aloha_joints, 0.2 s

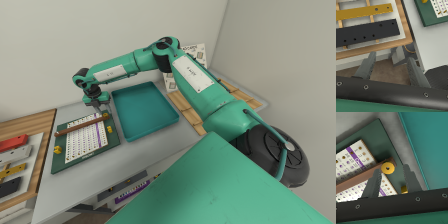R joints 102 14 -114 73 -72 74 81, 685 -51 881, 0 0 -100, -46 -89 0, 42. L joints 64 101 -70 126 -81 45 -13, 468 434 932, 50 -35 -79, -57 -82 0, 60. Torso joints 553. Base. Head -39 46. Camera 117 -48 1345, 53 -44 -72, -63 -77 0
[1.109, 1.768, -1.215, 2.202, -1.422, 0.787, -0.221, 0.55, 1.780, 0.249, -1.984, 1.276, -1.262, 1.294, 1.415, 0.38, 0.553, 0.000, 0.000, 0.000, -0.686, 0.809]

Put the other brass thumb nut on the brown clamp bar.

[1.110, 1.767, -1.213, 2.203, -1.425, 0.789, -0.218, 0.55, 1.824, 0.386, -1.989, 1.437, -1.286, 1.296, 1.354, 0.38, 0.553, 0.000, 0.000, 0.000, -0.686, 0.809]
